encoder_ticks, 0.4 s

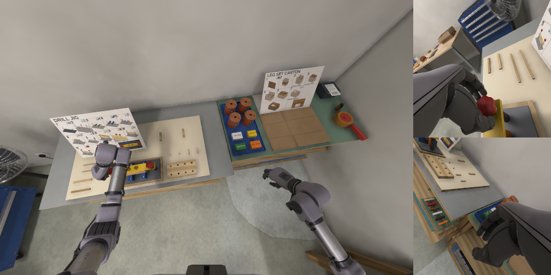R joints -34 41 129 41 -52 -14, 310 -320 188, 0 0 -100, 82 57 0, 22, tips 15 29 124, 22 66 126, 5 65 125, -11 40 66, -27 38 60. L joints 6 23 83 -10 -107 115, 364 534 155, 0 0 -100, 53 -85 0, 40, tips 15 -17 125, 23 -72 125, 5 -72 125, -11 -40 66, -27 -38 60. Torso joints 638. Base. Head 0 66. Camera 220 0 928, 41 0 -91, 0 -100 0
1665,2510,3519,2512,1454,1894,22,15,29,124,22,66,126,5,65,125,-11,40,66,-27,38,60,2113,2313,2993,1936,836,3353,40,15,-17,125,23,-72,125,5,-72,125,-11,-40,66,-27,-38,60,638,0,0,2048,2048,2797

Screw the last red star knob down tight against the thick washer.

1665,2509,3519,2513,1453,1894,21,15,29,124,23,67,125,5,65,125,-11,40,66,-27,37,59,2113,2313,2992,1936,836,3352,18,15,-21,125,23,-69,125,5,-69,125,-11,-39,66,-27,-37,60,638,0,0,2048,2048,2797
